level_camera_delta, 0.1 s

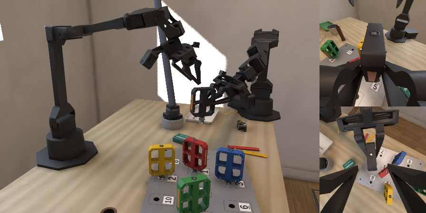R 98 170 761, 45 88 13, 28 0 -96, 55. L 149 248 777, -79 54 -29, -32 4 95, 23. Camera 466, 0 32 95, 100 0 0

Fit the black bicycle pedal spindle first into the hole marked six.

R512517503498500501491 L500500500500500500496
